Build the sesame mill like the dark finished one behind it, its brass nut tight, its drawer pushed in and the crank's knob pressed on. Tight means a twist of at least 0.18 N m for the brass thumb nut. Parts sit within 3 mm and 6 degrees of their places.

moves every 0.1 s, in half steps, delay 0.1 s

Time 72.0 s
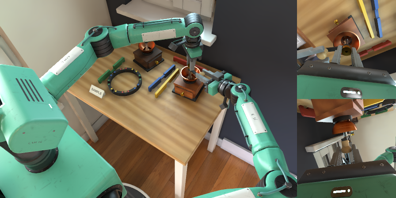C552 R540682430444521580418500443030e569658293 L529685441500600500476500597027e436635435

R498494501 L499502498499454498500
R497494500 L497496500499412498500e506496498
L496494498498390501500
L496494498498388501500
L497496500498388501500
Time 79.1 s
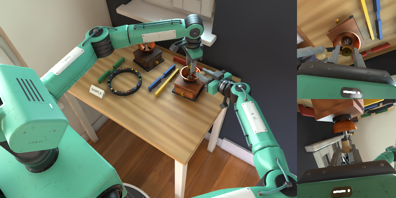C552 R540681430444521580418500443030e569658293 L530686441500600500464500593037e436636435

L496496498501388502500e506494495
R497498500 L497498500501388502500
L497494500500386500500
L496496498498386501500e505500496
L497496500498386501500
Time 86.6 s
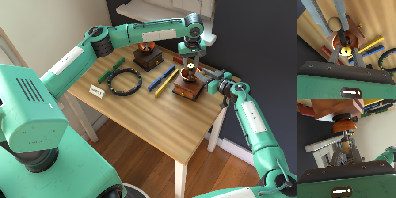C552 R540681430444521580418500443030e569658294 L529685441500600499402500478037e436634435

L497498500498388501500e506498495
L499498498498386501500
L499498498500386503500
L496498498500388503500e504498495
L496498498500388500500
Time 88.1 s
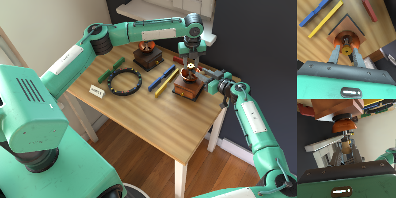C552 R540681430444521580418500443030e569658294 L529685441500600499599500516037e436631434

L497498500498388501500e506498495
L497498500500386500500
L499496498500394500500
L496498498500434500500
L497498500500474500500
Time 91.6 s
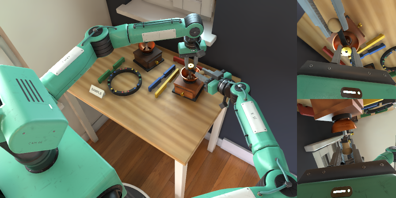C552 R540681430444521580418500442030e569658294 L530685441500600499400500493027e437635434

hold
R500498500500500500525 L496504498500500500529
R502498499 L496502498
R505496491 L497488500
R513490477 L497466500
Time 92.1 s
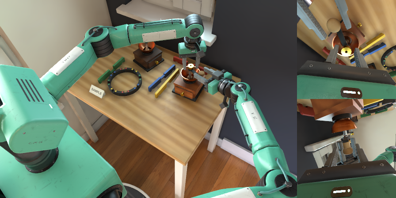C552 R540681430444521580418500442055e569658294 L530686441500600500400500495055e437635434

R525480458 L496436498
R536470442e514482449 L498414497e510456487
R539456437e513472445 L498402497e511448481
R536450445e510472451 L496406498e515454481
R523458462e506480468 L496426501e512468483
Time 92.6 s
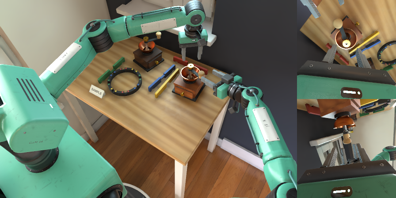C552 R547677421444521580418500443055e572654282 L530672441500600500400500496056e437626433

R513470477500500500500e502488483 L497452500e509480485
R503486490e501496494 L497480500
R500494497e500500503
L496498501
L496498501
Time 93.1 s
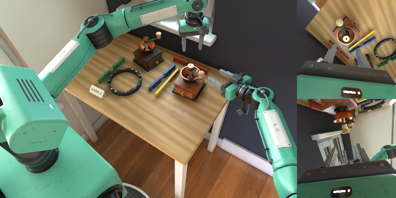C552 R552669413444521580418500443055e573650277 L530658441500600500400500495056e438620430

hold
hold
R492502499496494495500 L491504505496492498500
R483506498490484490500 L484514512489482499460
R470512500481470482500 L474526528479468496460
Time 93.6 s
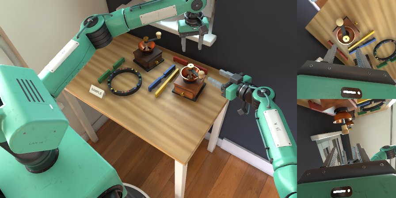C552 R551670413442524578420500440055e573650277 L529659441500600498400500491056e438621431

R460518501473458475500 L467538538472454494460
R457522500470452468500 L461544548469446489467
R458524497472448464460 L460546549467442487500
R458522495477446460460e467448598 L461544551467440483500e423554544
R459522493480446457460 L464544551468440479500
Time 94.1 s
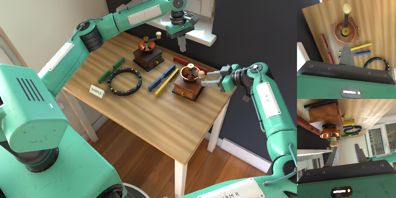C552 R543674413428552547446500416045e569638295 L522668451512597477411501454000e425632441

R464520495483446455476 L467542548474442477500
R466522496487446454500 L473544544478448479500
R469524499493446452500 L489548529485462484500
R472528499497446454500 L507550509491478489500
R474534500502446453500e455466560 L523552490498490494500e505530496
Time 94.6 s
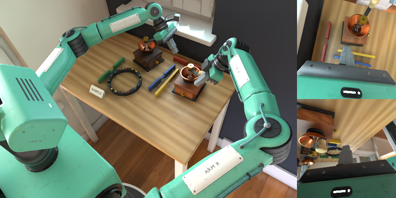C552 R533681413448585502497500400000e559627316 L515682463544585470444500417000e404646449

R474542502507446454500 L527552482500496497500e521522494
R474544505512446453500 L527550479
R472548506516446455500 L525544480
R475546510521448458500 L522538483
R471546512525448460500 L519534485
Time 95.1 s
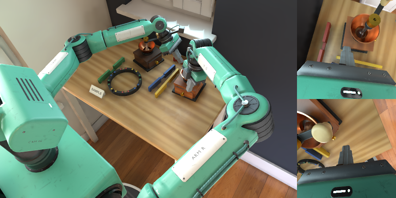C552 R526693415489599494545500411000e550618328 L522696459547584471447500415000e406653448

R471544515529446462500 L514524489
R471542515533448467500e489486509 L508514491
R473542514532454473500 L504504495
R476542511527462479500
R483542508517476489500
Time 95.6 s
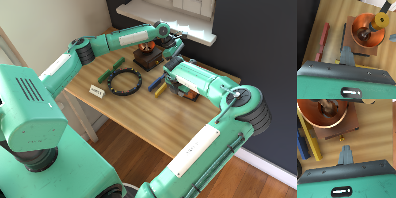C552 R519705419517596522580500440000e547614330 L524701457547584471447500415000e409656447

R492540503509488495500
R499528498
R499518496
R499506498
hold
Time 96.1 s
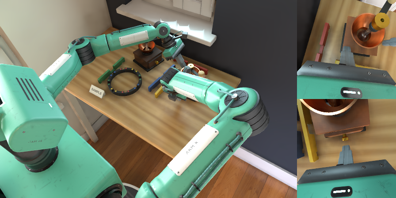C552 R518713420518594529585500447000e547618331 L525701457547584471447500415000e409656447

R500498497
R500498497
hold
hold
R500498497 L499498496
R502498496 L501498494
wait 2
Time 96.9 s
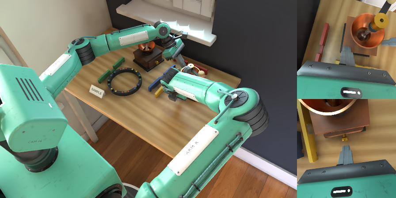C552 R518713420518594529585500447000e547618331 L525701457547584471447500415000e409656447

hold
L502500496
L502504493
R502498499 L505510491
R502498503 L507514489
R505498506 L507516489500498503500
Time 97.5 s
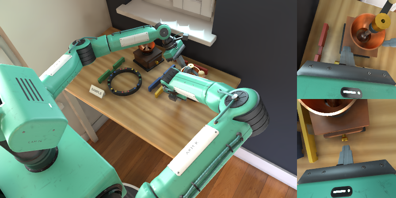C552 R518713420518594529585500447000e547618331 L526702456547584471447500415000e410657446

R505498509 L504514492
R506498511 L502512496500500500500
R507500509 L502514496
R507500509
R506500508
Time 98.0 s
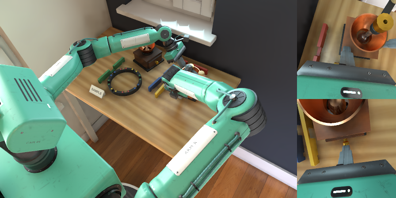C552 R520713423518594529585500447000e546619332 L526703456547583471447500415000e411658446

R505500506
R508498507502500499500
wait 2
R504498499
R499496493
R493488481 L499508496
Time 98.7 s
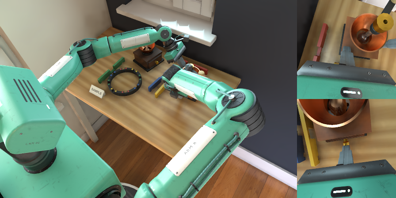C552 R520713423518594528585500447000e546620333 L526703456547583471447500415000e411658446

R485474471502500499540 L496500498
R482446466500500500540 L490480503
R480422465500500500540e502446473 L482456509e491474507
R480408467500500500521 L469426516
R481410472 L461412518500500500540
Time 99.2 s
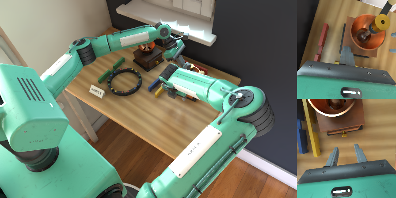C552 R517703417518594529585500447052e547611328 L525700457546584471447500415000e409655447

R488432479 L459412522500500500540
R493458485 L463418521500500500540
R497482492 L474438515500500500534
R500492497 L482460509
L491480502
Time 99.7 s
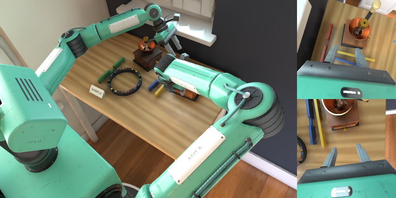C552 R513688412518594529585500447055e548602322 L515680462546584471447500415055e402647450

hold
L500498497
hold
hold
hold
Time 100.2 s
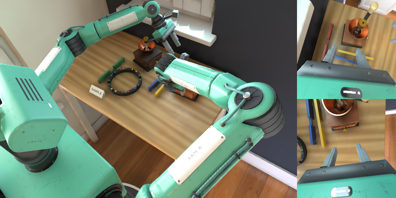C552 R513688413518594529585500447055e548602322 L514677463546584471447500415055e401646450

hold
hold
hold
hold
hold
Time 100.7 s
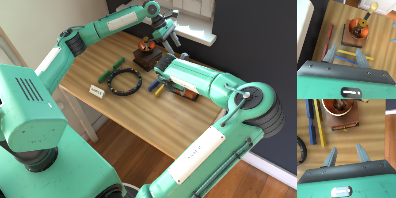C552 R513688412518594529585500447055e548602322 L514677463546584471447500415055e401646450

done
